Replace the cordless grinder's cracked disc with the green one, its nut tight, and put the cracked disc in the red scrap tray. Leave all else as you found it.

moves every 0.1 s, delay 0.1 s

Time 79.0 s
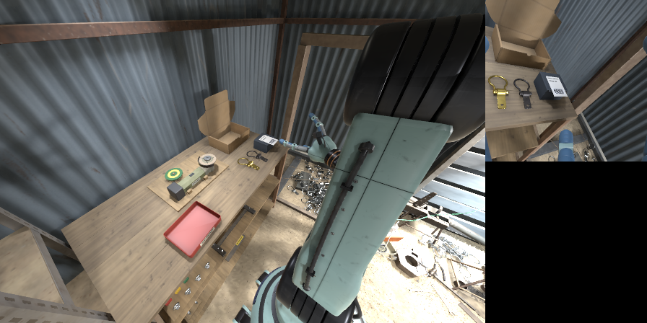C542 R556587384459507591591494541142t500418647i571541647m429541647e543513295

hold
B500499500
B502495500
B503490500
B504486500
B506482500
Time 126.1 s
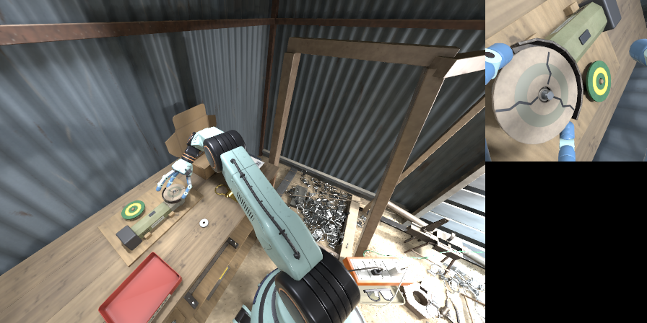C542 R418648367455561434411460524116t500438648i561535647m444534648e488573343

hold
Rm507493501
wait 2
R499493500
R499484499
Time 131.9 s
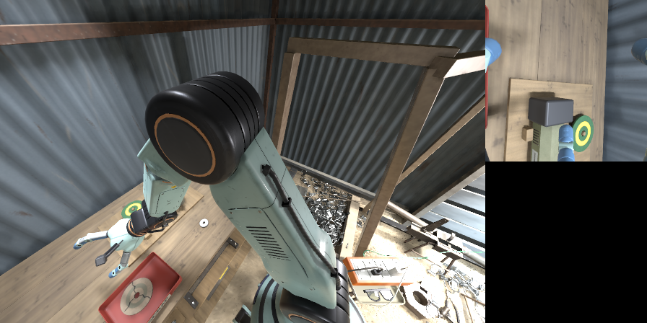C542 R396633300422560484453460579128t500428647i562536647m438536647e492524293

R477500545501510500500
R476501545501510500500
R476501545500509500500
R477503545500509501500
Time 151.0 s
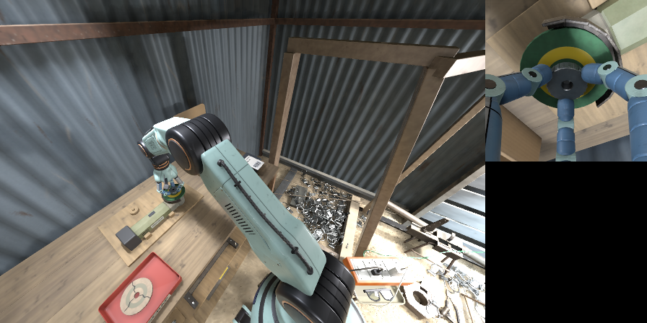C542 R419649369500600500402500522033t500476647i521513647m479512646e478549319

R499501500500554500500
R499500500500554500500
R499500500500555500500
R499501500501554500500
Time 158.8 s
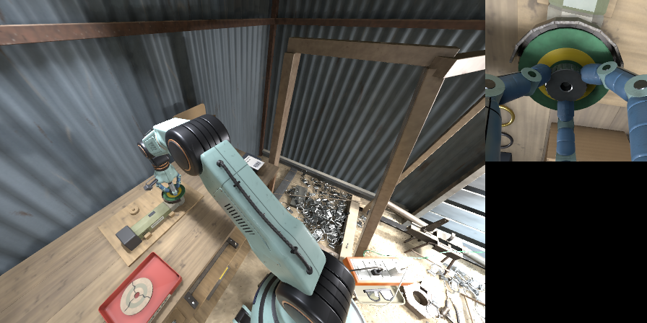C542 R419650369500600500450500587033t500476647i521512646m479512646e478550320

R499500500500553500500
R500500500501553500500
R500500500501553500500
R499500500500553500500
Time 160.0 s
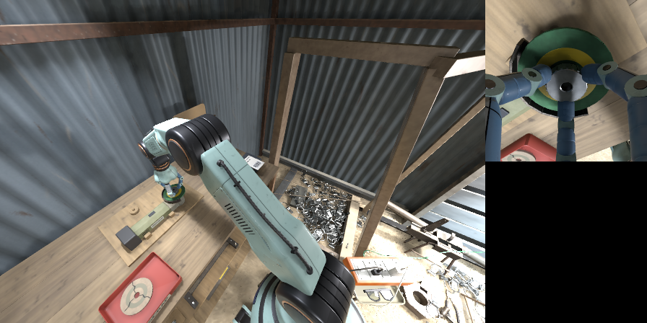C542 R419650369500600500595500468033t500476646i521512647m479512646e478550320

hold
Rt500510496i489492495m510491495
Rt500509497i491494496m508492496
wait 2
R499500500500499500500t500505498i495497498m504496498
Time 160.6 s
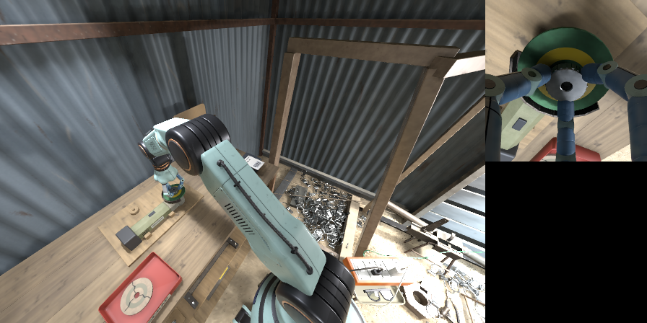C542 R419650369500600500587500451033t500476647i521512647m479512646e478550319

R499500500500497500500t500500499i499500500m501500500
R500500500500492500500t500498500i502501500m498501500
R500500500500484500500t500496500i503501500m497502500
R500500500500467500500t500494500i506502500m495503500
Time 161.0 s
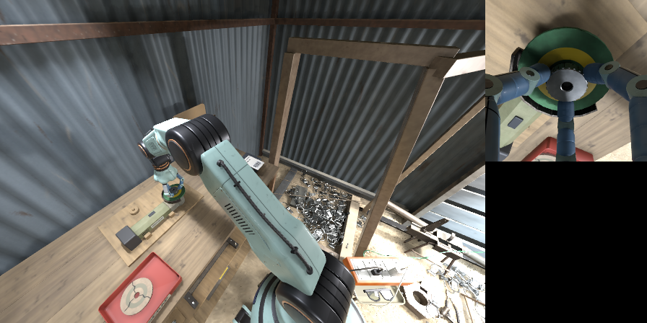C542 R419650369500600500592500460037t500474647i523514647m477513647e478550319

R500500500499451500500
R500500500499443500500i502501500
R500500500500442500500
R500500500500443500500
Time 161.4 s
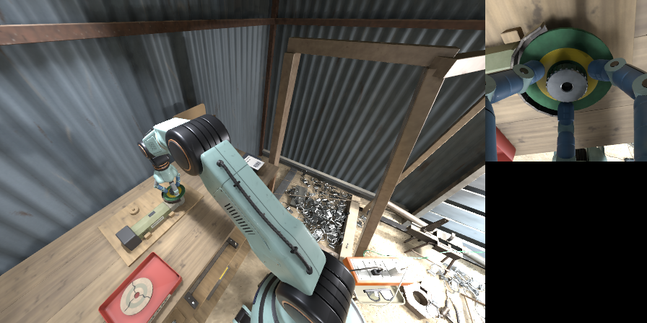C542 R419650369500600500595500532047t500469646i528516647m473515647e478550320

R500500500500442500500
R500500500500443500500
R500500500499442500500
R500500500499442500500
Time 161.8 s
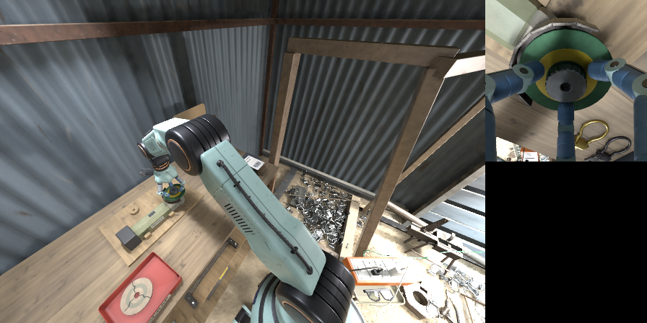C542 R419650369500600500535500594047t500469646i527516647m473516647e478550319

R500500500499441500500
R500500500500442500500
R500500500500442500500
R500500500499442500500
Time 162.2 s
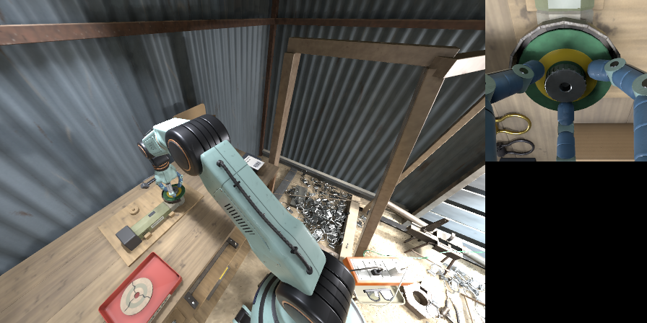C542 R419650369500600500449500586047t500469646i527516647m473516647e478550319

R500500500499443500500
R500500500500442500500
R500500500500442500500
R500500500499442500500
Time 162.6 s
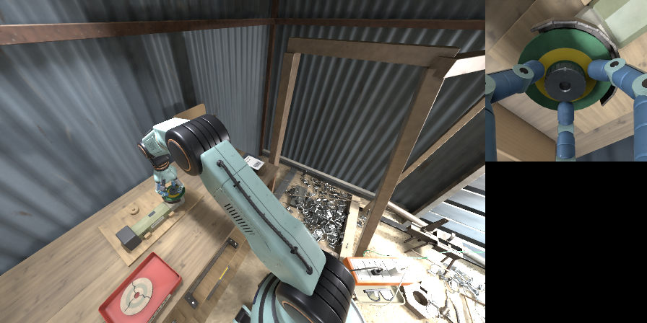C542 R419650369500600500401500516047t500469646i527516647m473516647e478550319

R500500500499442500500
R500500500500442500500
R500500500500441501500
R500500500500443500500
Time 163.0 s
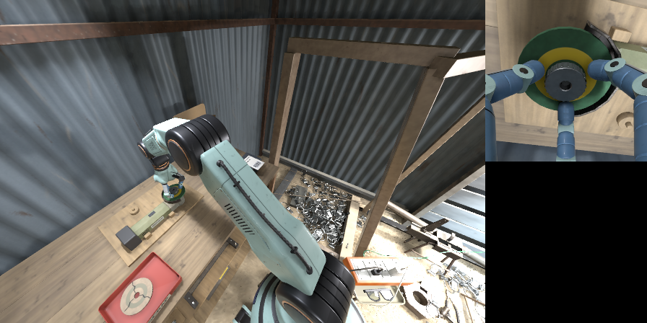C542 R419650369500600500426500433047t500469646i527516647m473516647e478550320

R500500500500443500500
R500500500499442500500
R501500500500442500500
R500500500500443500500
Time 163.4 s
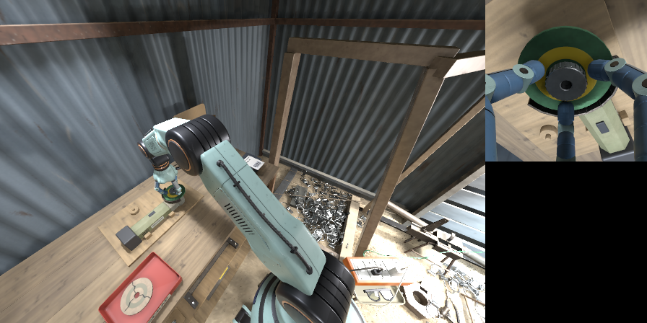C542 R419650369500600500505500400047t500469646i527516647m473516647e478550320

R500500500500446500500
R500500500500466500500
R500500500500489500500
hold
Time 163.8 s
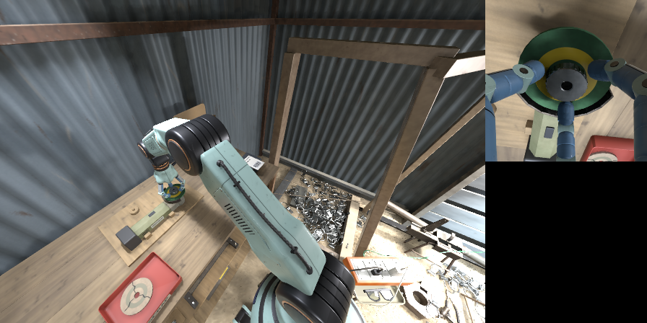C542 R419650369500600500562500422047t500469646i527516647m473516647e478550319

hold
Rt500505500i495497500m505497500
R500500500500502500500
R500500501500503500500t500505500i495497500m505497500
R500500501500505500500t500505500i495497500m505497500
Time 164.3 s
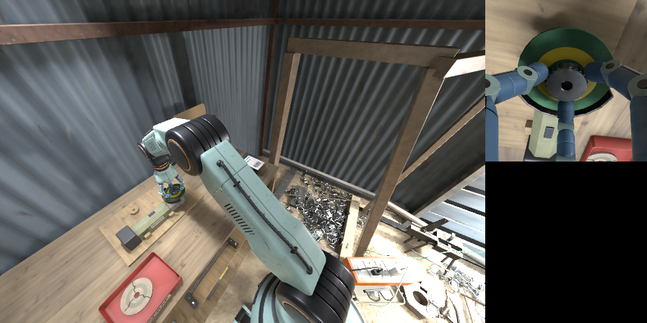C542 R419650369500600500561500421038t500473646i524514647m476513647e478550319

R500500500500513500500t500505500i499499499m505497500
R500500500500524500500t500501500i497498499m502499499
R500501500500537500500t500504498i491496497m507495497
R501501500500547500500t500508496i485493494m511492494
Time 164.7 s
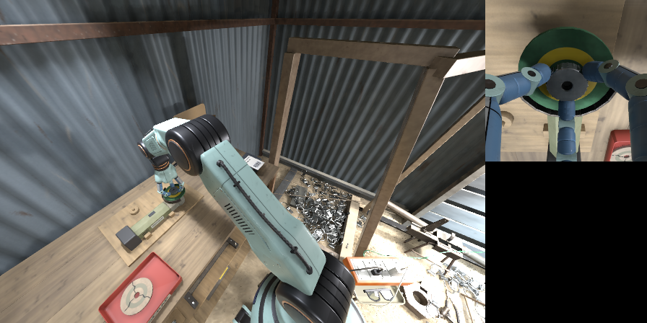C542 R419650369500600500538500407035t500475647i523512647m479513647e478550320

R500500500500552500500t500511496i483492493m514490493
R500500500500552500500t500511496i484493493m514491493
R500500500501553500500
R500500500501554500500
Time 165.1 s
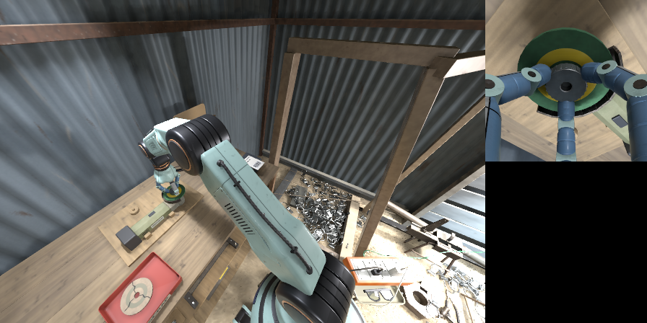C542 R419651369500600500461500408033t500476646i522511647m479512647e478550320

R500500500500554500500
R500500500500552500500
R500500500500553500500
R500500500500553500500
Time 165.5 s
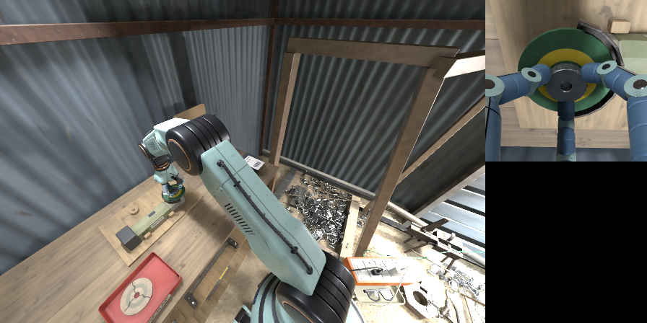C542 R419651369500600500406500465033t500476646i522511647m479512647e478550320

R500500500500553500500
R500500500500553500500
R500500500500553500500
R500500500500552500500
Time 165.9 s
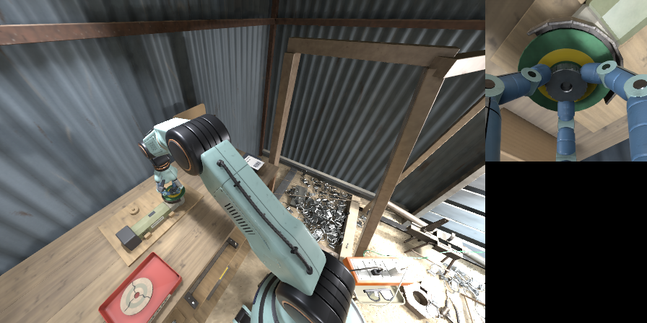C542 R419651369500600500410500544033t500476646i521511647m479512647e478550320

R500500500500552500500
R500500500500552499500i484494494m513491494
R499500500500553499500
R500500500501554500500
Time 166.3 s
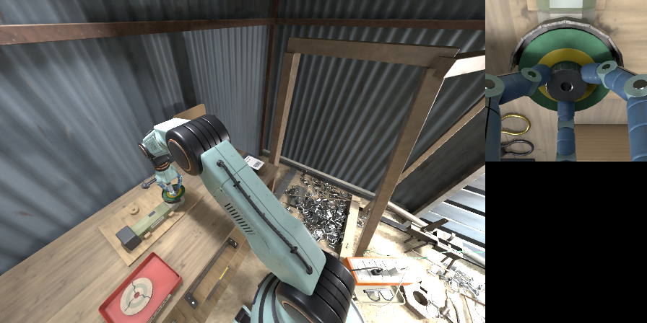C542 R419651369500600500469501595033t500476646i521512647m479512647e478550320

R500500500501553500500
R500500500500552500500
R500500501500553500500
R500500500500553500500
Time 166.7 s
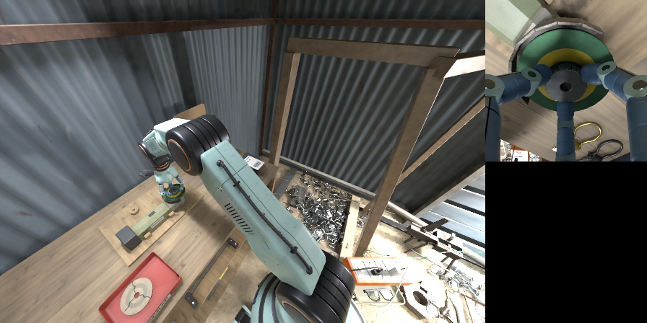C542 R419651369500600500547500588033t500476646i521512647m478512647e478550320

R500500500501553500500
R500500500501553500500
R500500500500553500500
R500500500500552500500
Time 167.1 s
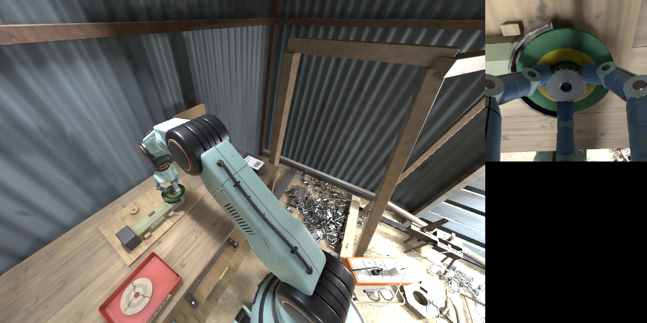C542 R419651369500600500596500527033t500476646i521512647m478512647e478550320

R500500500500553500500
R500500500500549500500
R500500500500530499500
R500500500500510499500
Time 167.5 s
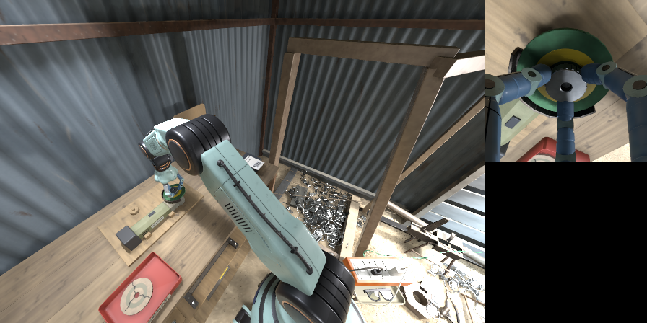C542 R419651369500600500589500455033t500476646i521512647m478512647e478550320

R500500500500502500500i486493494m514491493
hold
Rt500508497i489495496m511493495
R500500500500498500500t500503499i496498499m504498499
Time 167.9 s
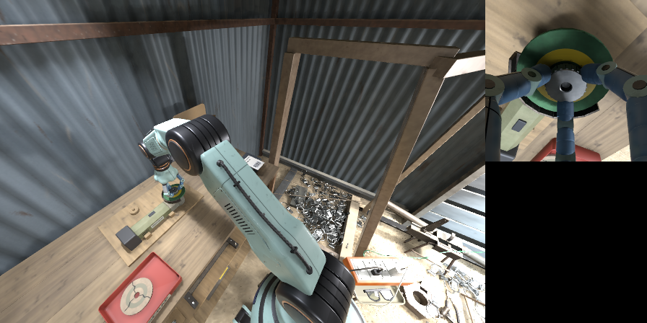C542 R419651369500600500587500451033t500476646i521512647m478511647e478550320

R500500500500497500500t500499500i501501500m499501500
R500500500500492500500t500497500i503502500m497502500
R500500500500484500500t500495500i504502500m496502500
R500500500500467500500t500493500i506503500m495504500
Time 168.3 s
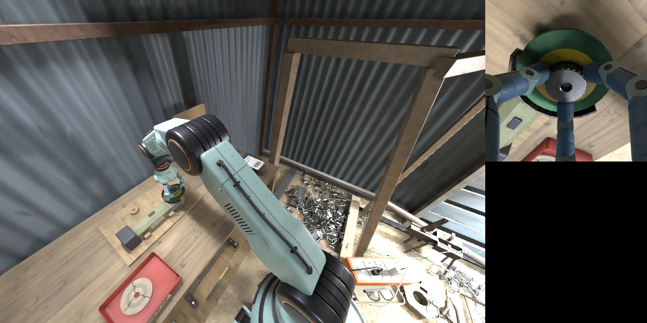C542 R419651369500600500592500460038t500473647i523514647m476513647e478550320

R500500500500450500500t500496500m497503500
R500500500499443500500i502501499
R500500500499443500500
R500500500500442500500
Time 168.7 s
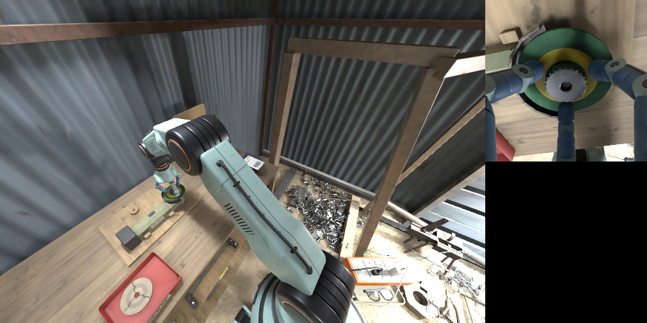C542 R419651369500600500595500532048t500468647i527516647m472516647e478550320

R500500500500441501500
R500500500499442500500
R500500500499442500500
R500500500499442500500
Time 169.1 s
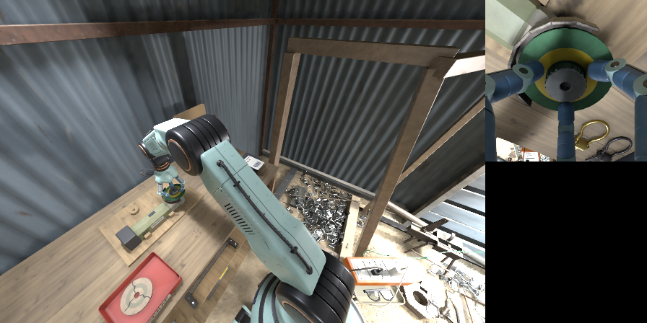C542 R419651369500600500535500594048t500468647i527516646m472516647e478550320

R500500500500442500500
R500500500500442500500
R500500500499442500500
R500500501499442500500
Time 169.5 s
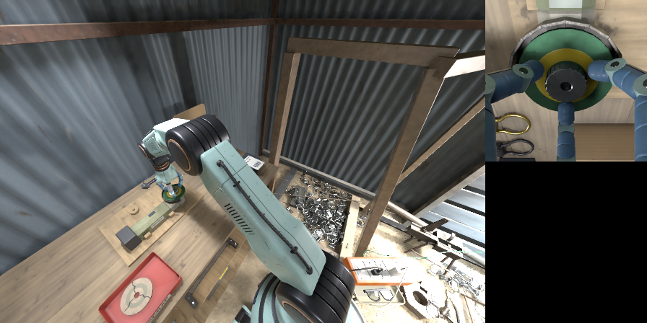C542 R419651369500600500449500586048t500468647i527516646m472516647e478550320

R500500501500443500500
R500500500500442500500
R500500499499443500500
R500500500499441500500
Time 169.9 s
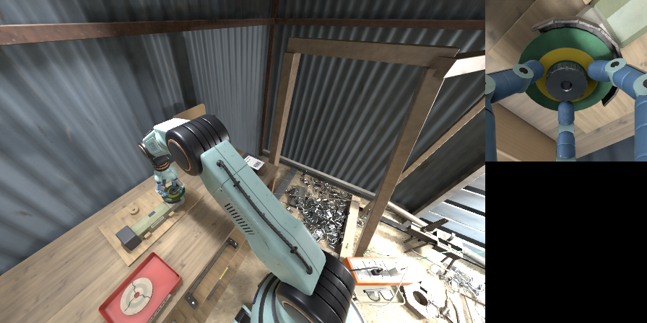C542 R419651370500600500401500515048t500468647i527516646m472516647e478550320

R500500500500443500500
R500500500500443500500
R500500500500442500500
R500500500499442500500
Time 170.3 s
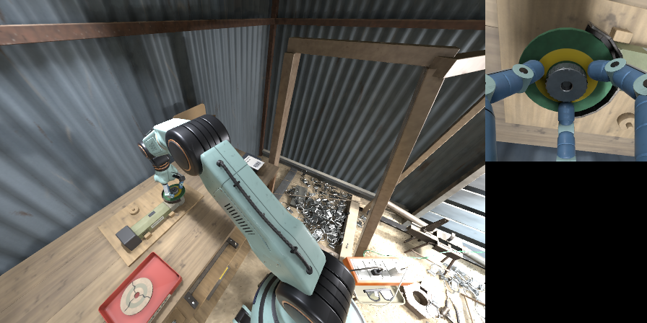C542 R419651370500600500426500433048t500468647i527516646m472516647e478550320

R500500500499443500500
R500500500500442501500
R500500500500441501500
R500500500500443500500
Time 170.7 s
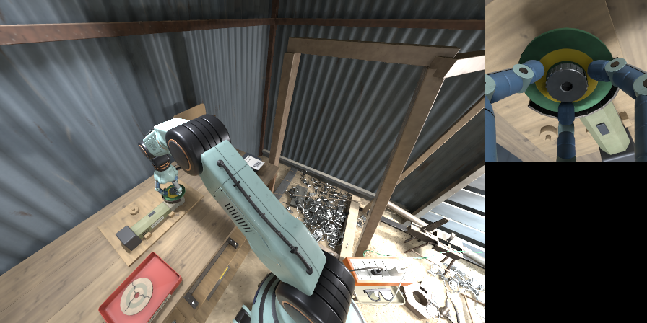C542 R419651369500600500505500400048t500468647i527516646m472516647e478550320

R500501500500446500500
R500500500500466500500
R500500500500488500500
hold
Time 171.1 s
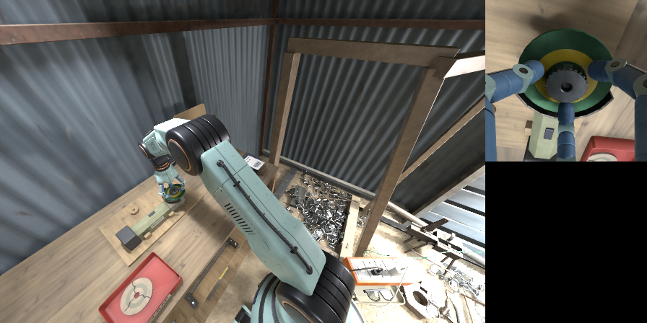C542 R419651370500600500563500422048t500468647i527516646m472516647e478550320

R500500500
Rt500505500i496498500m505497499
hold
R500499500500501500500t500505500i496498500m505497500
R499499500500503500500t500505500i496498500m504498500
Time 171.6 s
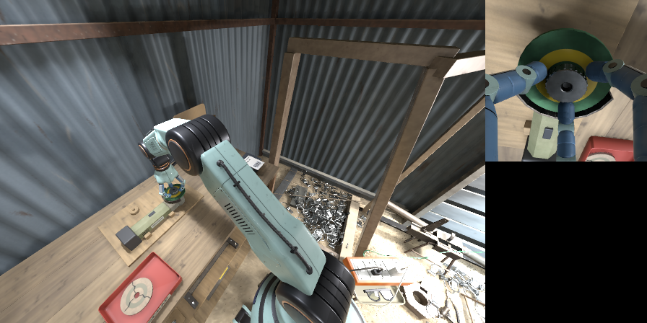C542 R419651370500600500563500422041t500472647i525514646m476514647e478550320

R499499500500505500500t500505500i496498500m504497500
R500500500500513500500t500503500i501500500m500500499
R500500500500524500500t500504498i494497497m506496497
R500500500500537500500t500507496i488494495m511493495
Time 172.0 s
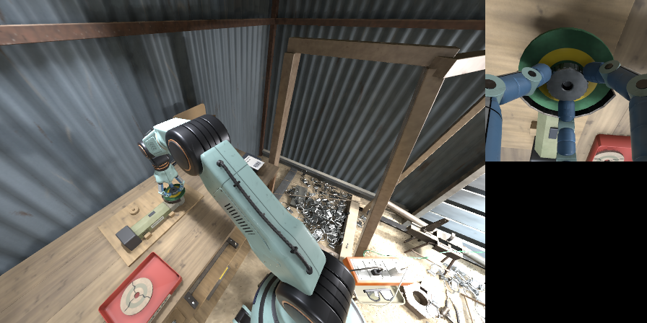C542 R419650370500600500554500416036t500476647i524513647m478513647e478550320

R500500500500548500500t500511495i485492493m514491494
R500499500500552500500t500510496i485493494
R500499500500552500500
R500499499500553499500
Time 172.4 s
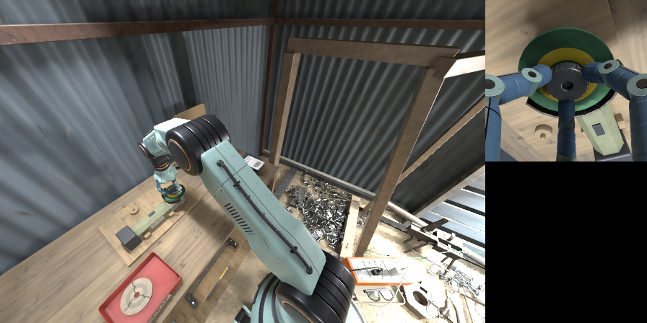C542 R419651370500600500491500400033t500476646i523512646m480512646e478550320

R500499499500553499500m512493495
R500499500501554500500
R500499500501553500500
R499499499500552500500
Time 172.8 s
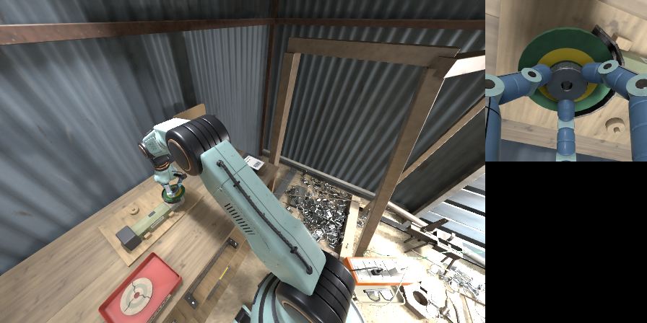C542 R419651369500600500421500439033t500476646i522512646m480512646e478550319

R499500500500552500500
R499499500500553500500
R499499500500553500500
R499500500500553500500
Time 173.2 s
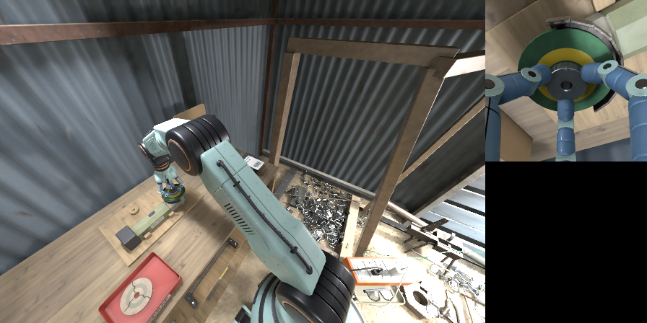C542 R419651369500600500401500514033t500476646i522511646m479512646e478550320

R499499499500553500500i486495495
R499499500500553500500
R499500500501553500500
R500500500501553500500
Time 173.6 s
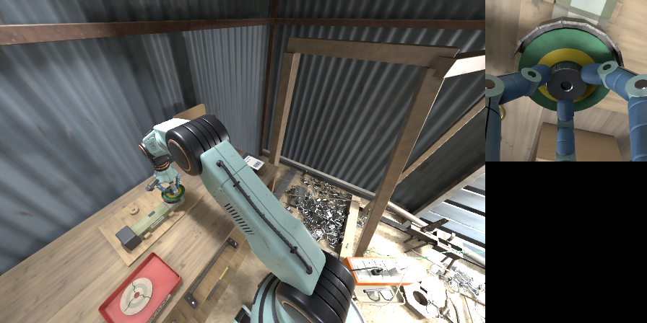C542 R419651369500600500442500582033t500476646i521512646m479511646e478550320

R500499500500553500500
R499500500500553500500
R499500500500553500500
R500499500500553500500
